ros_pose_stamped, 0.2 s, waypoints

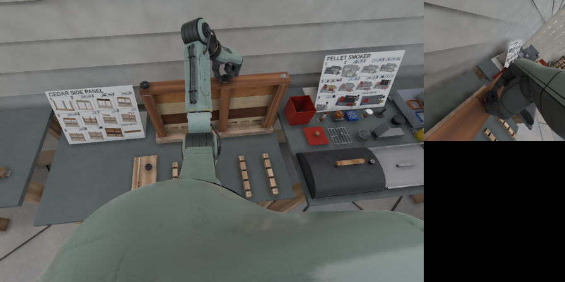R 662 -339 1097, 0 -1 -100, 4 -100 1, 18, tips 20 31 148, 21 82 150, 8 54 76, -13 52 68. Base. Head -24 60. Camera 91 -27 1688, 46 -20 -87, -40 -92 0
pose: {position: {x: 0.6619, y: -0.3387, z: 1.0967}, orientation: {x: 1.000, y: 0.019, z: 0.000, w: 0.003}}
gripper: {position: 0.0180}
thumb: {thumb_x: 0.0201, thumb_y: 0.0309, thumb_z: 0.1484}
index: {index_x: 0.0206, index_y: 0.0816, index_z: 0.1503}
middle: {middle_x: 0.0079, middle_y: 0.0544, middle_z: 0.0760}
ring: {ring_x: -0.0134, ring_y: 0.0520, ring_z: 0.0676}
base: {forward: 0.0000, left: 0.0000, turn_left: 0.000}
head: {pan: -0.414, tilt: 1.045}

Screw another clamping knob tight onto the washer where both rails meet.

pose: {position: {x: 0.6620, y: -0.3388, z: 1.0967}, orientation: {x: 0.999, y: 0.038, z: 0.000, w: 0.003}}
gripper: {position: 0.0201}
thumb: {thumb_x: 0.0201, thumb_y: 0.0284, thumb_z: 0.1485}
index: {index_x: 0.0206, index_y: 0.0836, index_z: 0.1503}
middle: {middle_x: 0.0078, middle_y: 0.0539, middle_z: 0.0762}
ring: {ring_x: -0.0133, ring_y: 0.0513, ring_z: 0.0679}
base: {forward: 0.0001, left: 0.0000, turn_left: 0.000}
